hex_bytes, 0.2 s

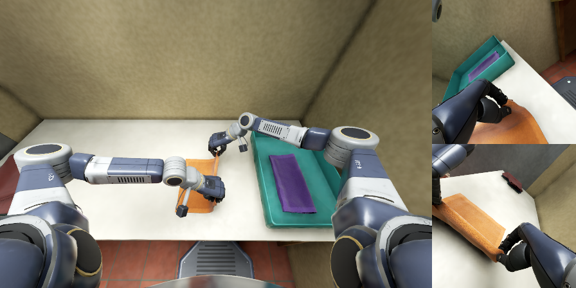R 1 592 404, -8 100 0, -100 -8 0, 2, tips 16 34 125, 20 52 126, 6 51 127, -13 47 122, -27 49 109. L -7 593 188, 0 100 0, -100 0 0, 0, tips 17 -40 125, 22 -56 127, 8 -53 127, -13 -48 122, -27 -48 109. Base. Head 0 52. Camera 694, 0 79 62, 100 0 0

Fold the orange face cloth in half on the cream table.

7FF8F37B78208057FBFFF8008008008008008008008008008008008008008008007FB8ED79B800800800FFF800800800800800800800800800800800800800800800800800800800800
